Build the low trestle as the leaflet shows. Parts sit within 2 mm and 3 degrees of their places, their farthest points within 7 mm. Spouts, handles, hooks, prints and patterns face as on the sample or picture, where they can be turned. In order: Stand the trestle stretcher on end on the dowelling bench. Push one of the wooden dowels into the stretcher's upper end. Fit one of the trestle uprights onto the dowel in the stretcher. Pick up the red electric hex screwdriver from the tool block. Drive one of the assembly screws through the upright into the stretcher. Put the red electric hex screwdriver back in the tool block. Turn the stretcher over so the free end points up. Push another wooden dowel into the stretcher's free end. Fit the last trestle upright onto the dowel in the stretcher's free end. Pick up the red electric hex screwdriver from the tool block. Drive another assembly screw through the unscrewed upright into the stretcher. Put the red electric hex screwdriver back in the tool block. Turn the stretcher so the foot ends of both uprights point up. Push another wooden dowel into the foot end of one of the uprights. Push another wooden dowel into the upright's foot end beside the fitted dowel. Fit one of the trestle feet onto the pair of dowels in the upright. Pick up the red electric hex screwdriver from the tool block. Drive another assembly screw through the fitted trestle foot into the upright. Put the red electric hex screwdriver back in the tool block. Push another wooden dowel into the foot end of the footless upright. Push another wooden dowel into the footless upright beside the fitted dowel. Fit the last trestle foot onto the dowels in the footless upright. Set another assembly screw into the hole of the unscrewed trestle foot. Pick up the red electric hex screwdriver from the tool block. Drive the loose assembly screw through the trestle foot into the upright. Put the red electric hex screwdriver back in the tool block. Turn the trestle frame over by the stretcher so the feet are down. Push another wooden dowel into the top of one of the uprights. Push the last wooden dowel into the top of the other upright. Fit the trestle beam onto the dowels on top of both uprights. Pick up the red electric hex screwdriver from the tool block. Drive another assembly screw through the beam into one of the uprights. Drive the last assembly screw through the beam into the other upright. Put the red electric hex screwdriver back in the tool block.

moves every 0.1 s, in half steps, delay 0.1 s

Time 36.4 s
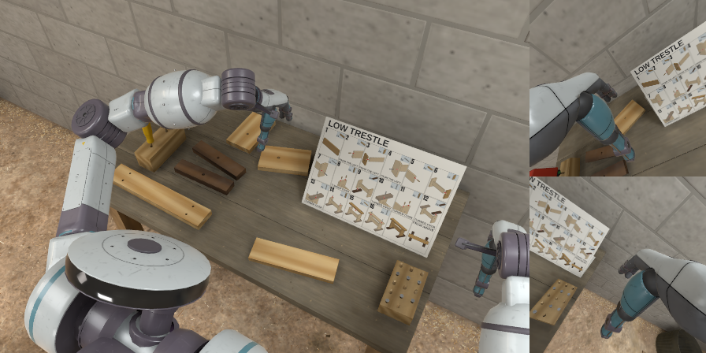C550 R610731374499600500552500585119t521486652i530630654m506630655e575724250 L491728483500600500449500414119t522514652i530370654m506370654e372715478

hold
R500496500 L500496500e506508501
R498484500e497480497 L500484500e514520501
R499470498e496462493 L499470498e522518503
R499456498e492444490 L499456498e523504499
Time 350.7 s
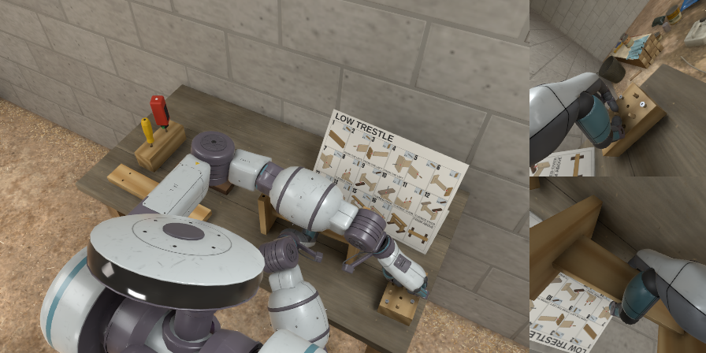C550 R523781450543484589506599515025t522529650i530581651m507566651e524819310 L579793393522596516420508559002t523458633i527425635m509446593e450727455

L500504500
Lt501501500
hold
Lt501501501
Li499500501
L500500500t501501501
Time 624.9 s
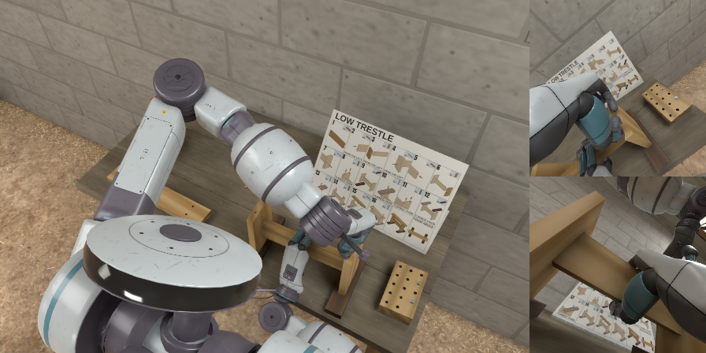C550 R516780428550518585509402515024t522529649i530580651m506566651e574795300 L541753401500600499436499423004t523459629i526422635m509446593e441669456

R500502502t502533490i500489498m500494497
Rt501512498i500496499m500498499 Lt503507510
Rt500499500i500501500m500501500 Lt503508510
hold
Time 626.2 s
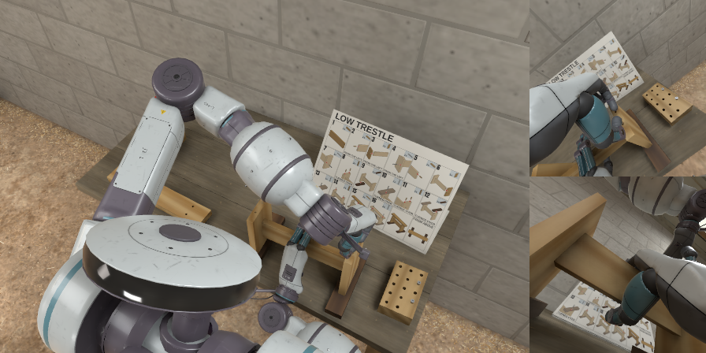C550 R515780428550517585509402515082t521507653i530615654m506603654e573795300 L541752402501600498436499423005t525460632i526422635m509446593e440669456

Rt500491500i500504500m500512500 Lt502511509
R503504503t500491500i500506500m500510500
Rt500495500i500504500
Rt500499500i500501500 Lt502512508
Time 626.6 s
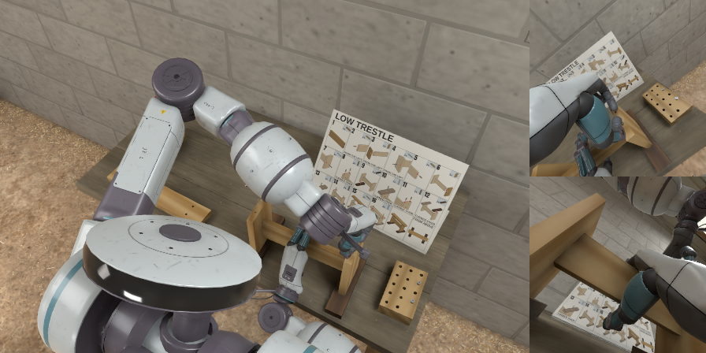C550 R515780427550517585509401515103t521496653i530621655m506616655e573795300 L542752402501600498436499423005t525460632i526422635m509446593e440669456

Rt500502500i500498500
Rt500503500i500497500
Ri500497500 Lt502511509
Lt502511509
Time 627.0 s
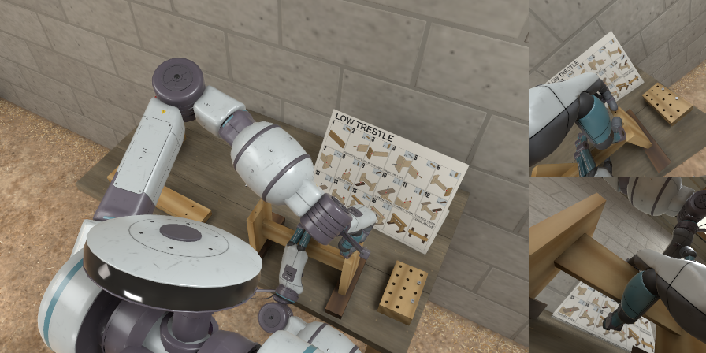C550 R515780428550517585509401515098t521499653i530618655m506617655e573795300 L542752402500600498436499423006t524461632i526422635m509446593e440669456

hold
hold
hold
hold
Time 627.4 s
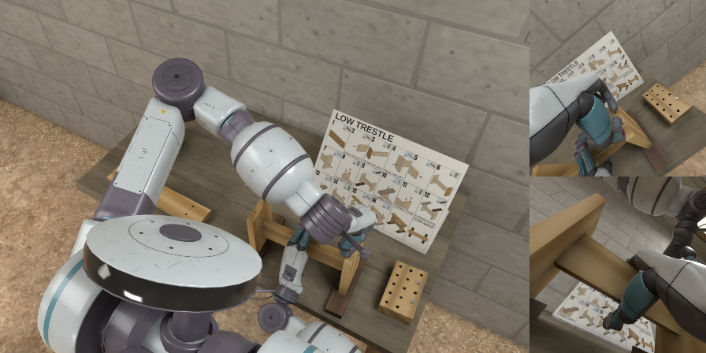C550 R515780428550517585509401515097t521499653i530617655m506617655e573795300 L542752402500600498436499423006t524461632i526422635m509446593e440669456

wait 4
Lt501511508
hold
hold
hold
R502502500
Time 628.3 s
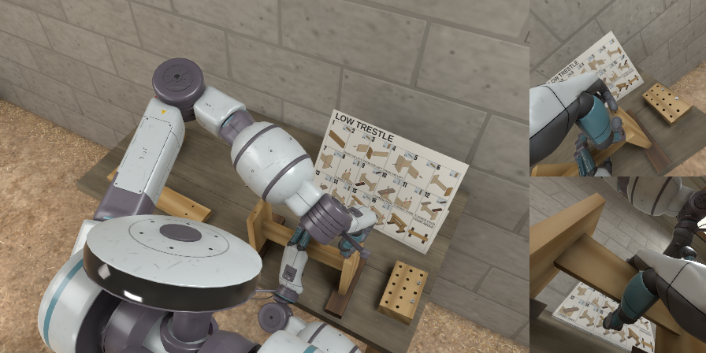C550 R515780428550517585509401515097t521499653i530617655m506617655e573795300 L542753402500600498436499423006t524461631i526422635m509446593e440669456

R500502498
R499502494
R498500491
hold
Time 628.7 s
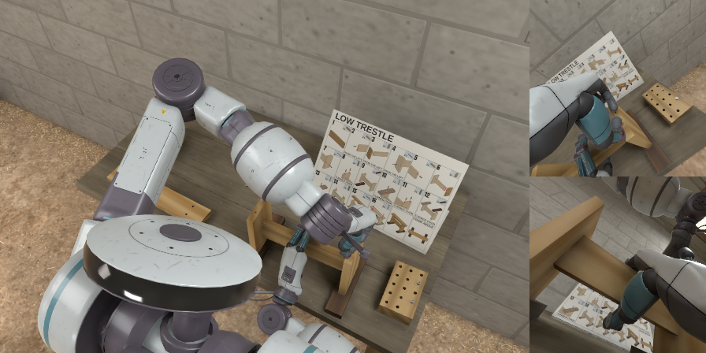C550 R514779425550517585509401515097t521499653i530617655m506617655e573795299 L542753402500600498436499423006t524461631i526422635m509446593e440669456

hold
R503504503
Lt502510508
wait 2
R505504503
R507506506
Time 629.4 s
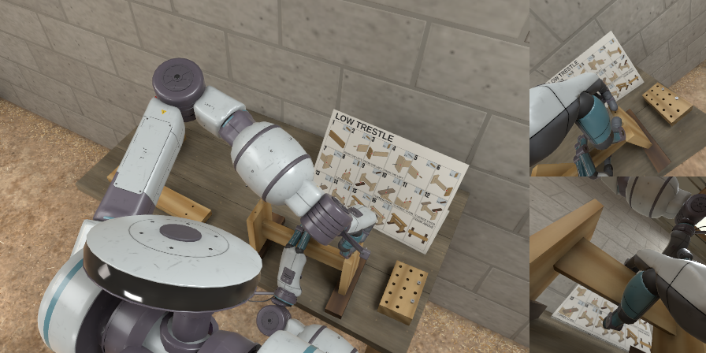C550 R514780425550517585509401515097t521499653i530617655m506617655e573795299 L542753402500600498436499423006t524461631i526422635m509446593e440669456

hold
Lt501510508
R503504503
hold
L500536502
L500524502
L500508502
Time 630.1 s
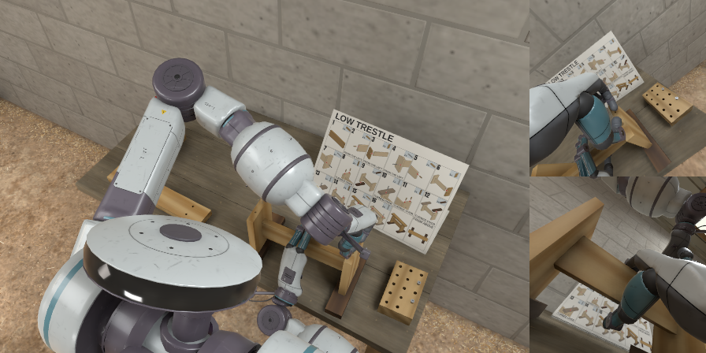C550 R515780426550517585509401515097t521499653i530617655m506617655e573795299 L542753402500600498436499423007t524461631i526422635m509446593e440669456

L500486500
L499468498e495478495
L499462498t500503502e494470492
L498468500t499494496
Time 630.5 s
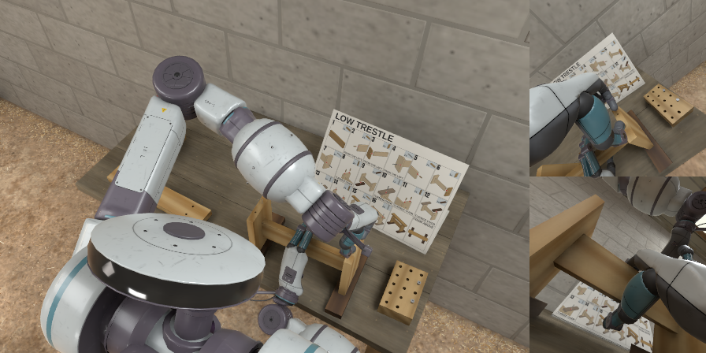C550 R515780426550517585509402515097t521499653i530617655m506617655e573795299 L542748402500600499436500423015t525470639i526422635m509446593e439665455

L500484500t499492495
hold
Lt500496498
Lt500498499
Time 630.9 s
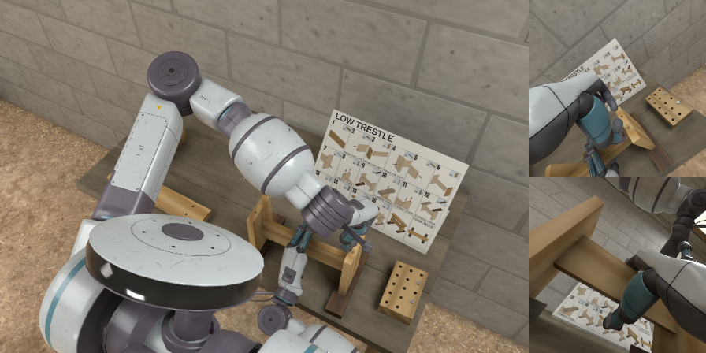C550 R515780426550517585509402515097t521499653i530617655m506617655e573795299 L542744402500600500436500423008t524463634i526422635m509446593e439663454

Li500500501
Lt500505505i499493508m499500506
Lt500520517i497477518m499496526
Lt499535520i501459518m497469552
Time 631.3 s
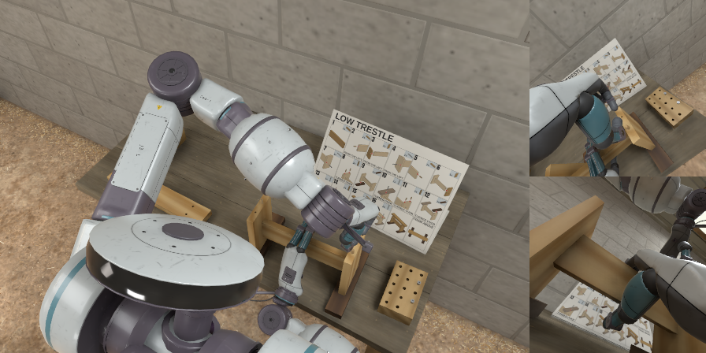C550 R515780426550517585509401515097t521499653i530617655m506617655e573795299 L542744402500600500436500423018t524468641i525412646m508446603e439663454

Lt500543512i504459508m497439553
Lt499532502i506477500m499431531
Lt498517498i504490498m501460508
Lt498506498m501480499
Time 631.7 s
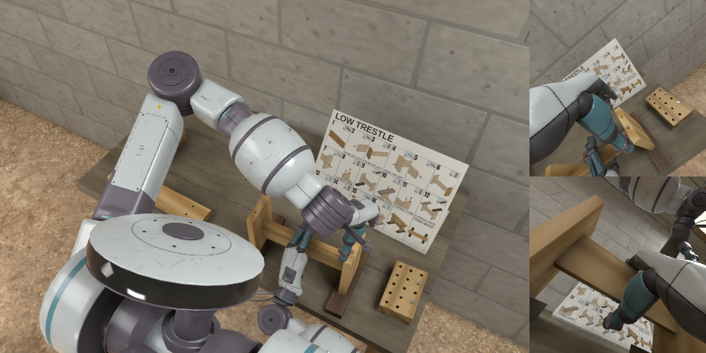C550 R515780426550517585509401515097t521499653i530617655m506617655e573795299 L542744402500600500436500423112t524510653i529373654m506381656e439663454

hold
hold
hold
L487496513t499495501i500502500m500502500
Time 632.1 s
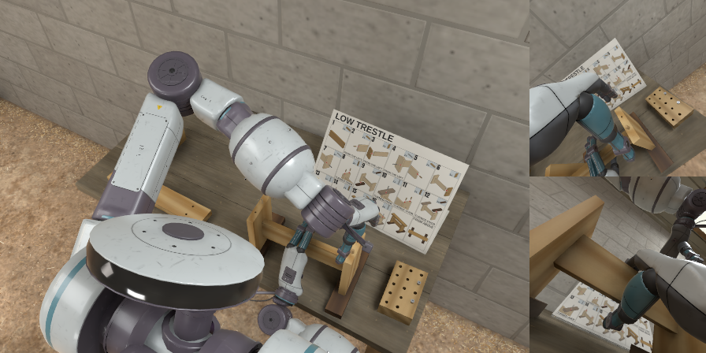C550 R515780426550517585509402515097t521499653i530617655m506617655e573795299 L542744402500600500436500423119t522513652i530372654m506370654e439663454

L470490530t499491501i500505500m500506500
L451484548500498500500t500489501i500507500m500509500e426496517
L436480561t500490500i500506499m500511500e406496516
L430476568500498500500t500495500m500511500e389500517
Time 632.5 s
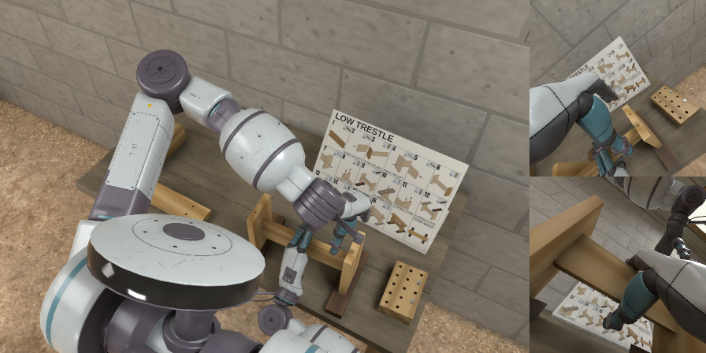C550 R515780426550517585509402515097t521499653i530617655m506617655e573795299 L534742410500600500437500422103t521503653i530381656m506378654e424663458

L428476569t500496500i500500499m500505500e384502511
L428476569500498502500i500502499m500503500e384500505
L427476571500496502500t500496500i500501500e385508501
L428476569t500491501i500505501m500503500e388514496
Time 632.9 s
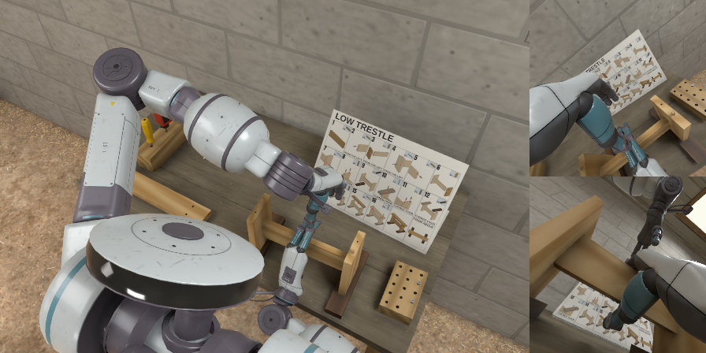C550 R515780426550517585509402515097t521499653i530617655m506617655e573795299 L518736425500600500438500422092t521497653i530385654m506386654e398664459

L429476571500498500500t500501500i500502500m500501500e385510489
L429476571500498500500t500503500e389512484
L428476569500498500500e394516479
L424482568e397524475
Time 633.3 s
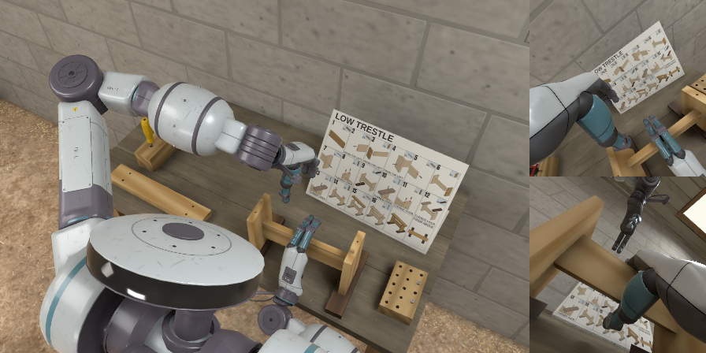C550 R515780426550517585509402515097t521499653i530617655m506617655e573795299 L500731442500600499439500421089t521497653i530387655m506387654e374667456

L421488565502496500500e399532474
L418498560e405534469
L415508556500498502500e402536464
L412516551500498502500e405544461
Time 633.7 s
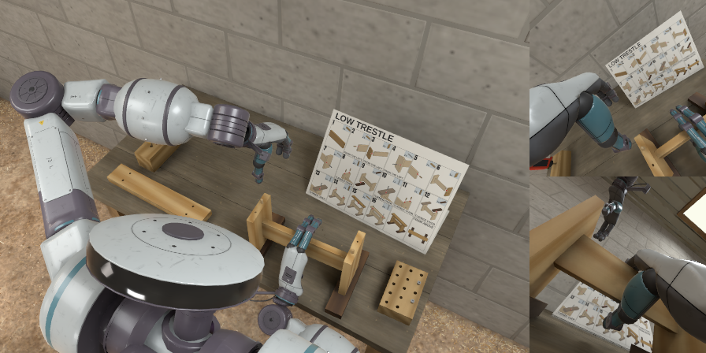C550 R515780426550517585509402515097t521499653i530617655m506617655e573795299 L485730454500600500441500420089t521497653i530387654m506387654e351675449

L411524544500496500500e410546456
L411534536e409552451
L411542530e414554446
L411548526500498500500e419550442
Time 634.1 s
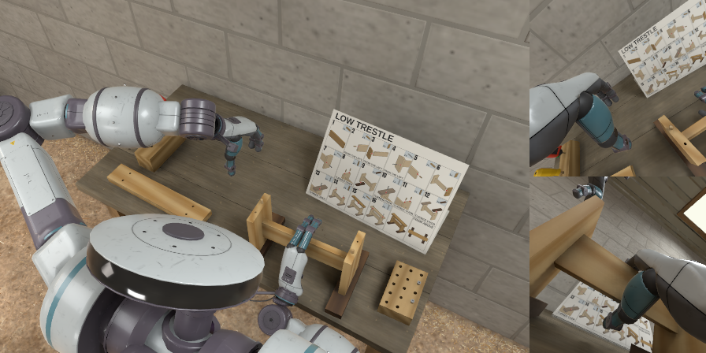C550 R515780426550517585509402515098t521499653i530617655m506617655e573795299 L463737464501600500442500419089t521497653i530387654m506387654e331686438

L412552522
L413550520501498502500
L413552520500496502500
L413550520
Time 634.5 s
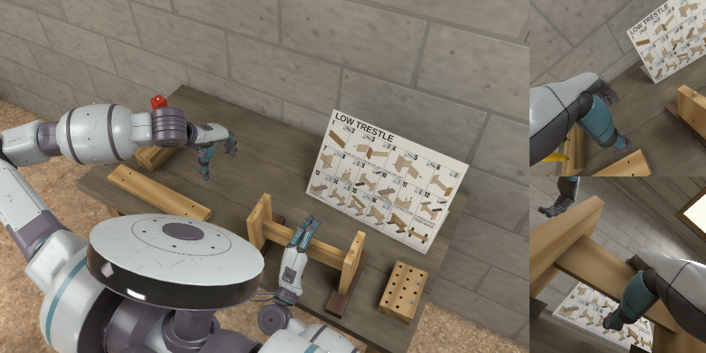C550 R515780426550517585509402515098t521499653i530617655m506617655e573795299 L443748468500600500444500417089t521497653i530387654m506387654e315697424

L413552520500498500500
L412552522
L412552522502498500500
L413552520e457536422
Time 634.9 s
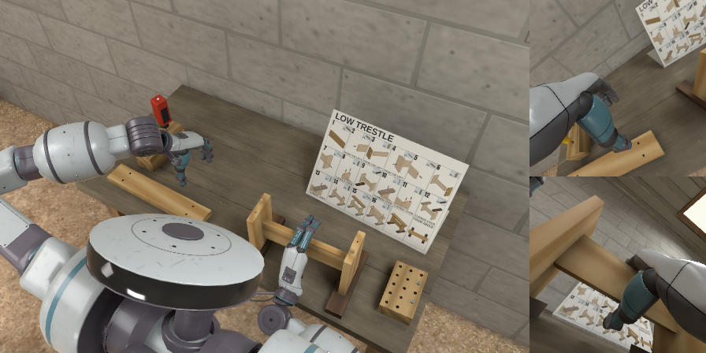C550 R515780426550517585509402515098t521499653i530617655m506617655e573795299 L427758472500600500444500417089t521497653i530387654m506387654e303706407

L413552520500496500500e464534428
L412550522e469526431
L415554521e474520436
L432560517500498500500e481520450
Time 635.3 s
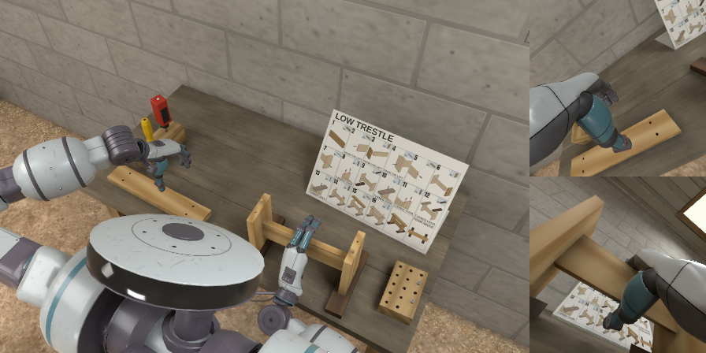C550 R515780426550517585509402515098t521499653i530617655m506617655e573795299 L407769477500600500446500416089t521497653i530387654m506387654e295712392

L452568511
L476558507
L491544502
L500524500
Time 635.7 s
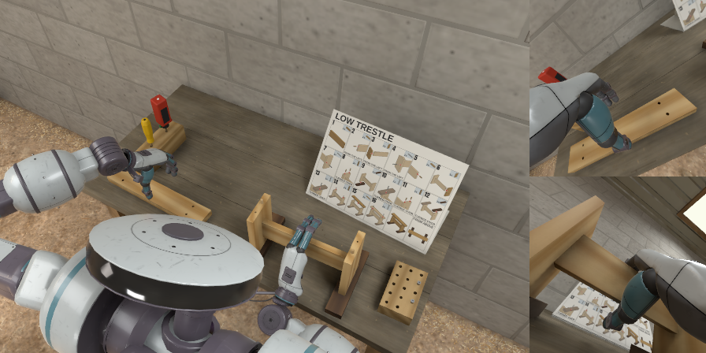C550 R515780426550517585509402515098t521499653i530617655m506617655e573795299 L398783479501600500446500416089t521497653i530387654m506387654e294713388

hold
hold
hold
hold
hold
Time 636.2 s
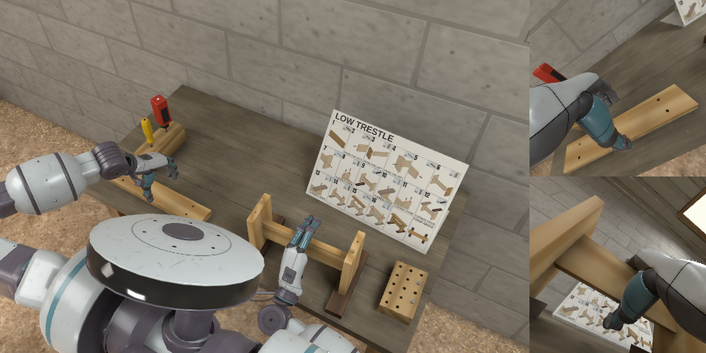C550 R515780426550517585509402515098t521499653i530617655m506617655e573795299 L398784479500600500447500415089t521497653i530387654m506387654e294713388

hold
L500518498
L501536496
L501550496e502502507
L500552498e504504509
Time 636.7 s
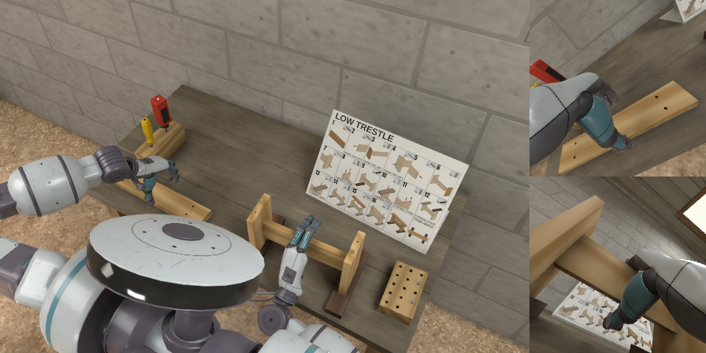C550 R515780426550517585509402515098t521499653i530617655m506617655e573796299 L399791478500600500447500415089t521497653i530387654m506387654e294713389

L498548500
L498538500
L500528500
L500518500
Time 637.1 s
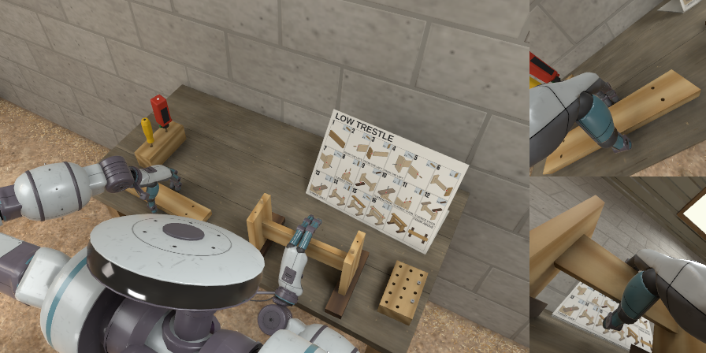C550 R515780426550517585509402515098t521499653i530617655m506617655e573796299 L399800478500600500447500415089t521497653i530387654m506387654e295712392

L500510500
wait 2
L500502500m499499501
L500498500t500499500i500502500m499502501
Lt500496500i500505500m500505500
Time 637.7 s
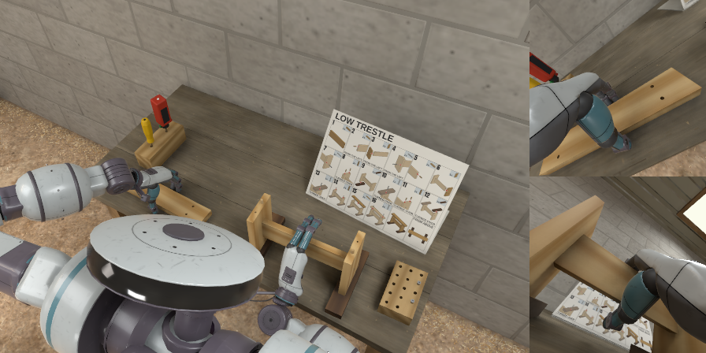C550 R515780426550517585509402515098t521499653i530617655m506617655e573796299 L399800478500600500447500415089t521497653i530387654m506388654e295712392

Li500505500
Lt500496500i500506500m500505500
Lt500496500i500505500m500505500
Lt500496500i500505500m500505500
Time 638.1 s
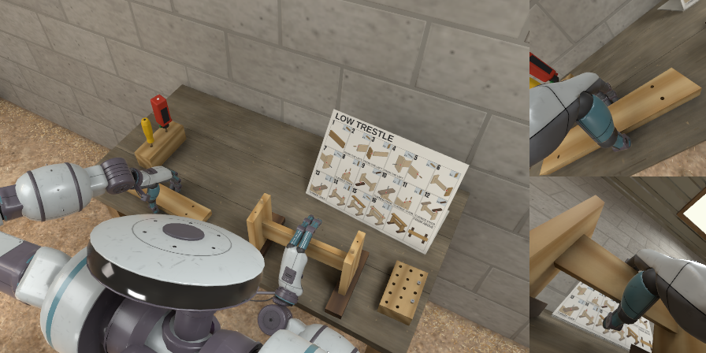C550 R515780426550517585509402515098t521499653i530617655m506617655e573796299 L399800478500600500447500415079t521493653i530394654m506393655e295712392

Lt500496500i500505500m500505500
Lt500496500i500505500m500505500
Lt500496500i501500500m500500499
Lt500499500i500501500m500500499
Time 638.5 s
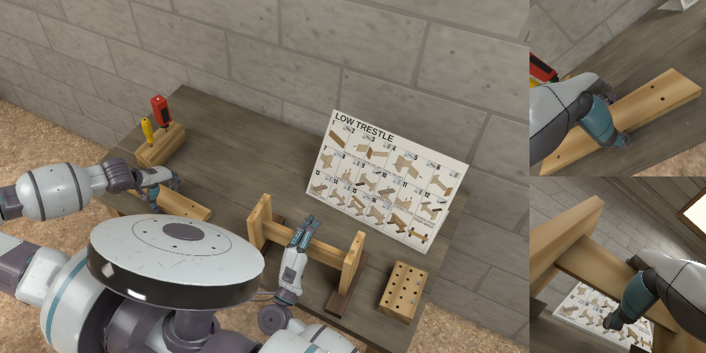C550 R515780426550517585509402515098t521499653i530617655m506617655e573796299 L399800478500600500447500415070t521489653i530398654m506398654e295712392

Lt501480498i500513499m500506499
Lt503461493i499526496m500514498
Lt504447486i499535492m500519496
hold
Lt505446484i500537491m501521496
hold
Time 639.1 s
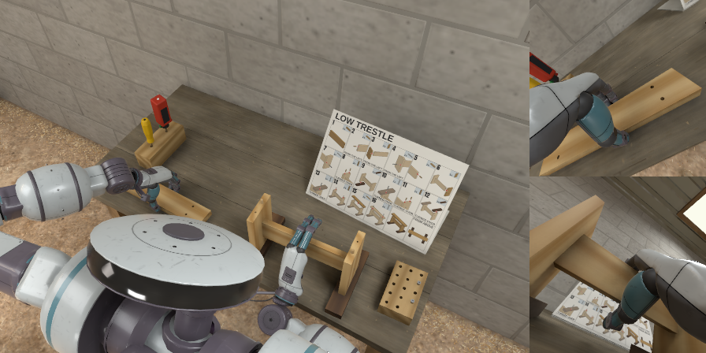C550 R515780426550517585509402515098t521499653i530617655m506617655e573796299 L399800478500600500447500415065t521485653i529400654m506400654e295712392

hold
L500480498
L500460500
L500452500
L500456498
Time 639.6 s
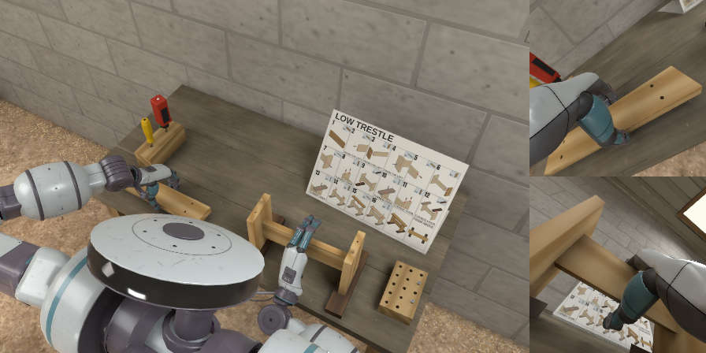C550 R515780426550517585509402515098t521499653i530617655m506617655e573796299 L399795478500600500447500415065t522485653i530400654m506400655e295712390

L500474498
L500490500
hold
hold
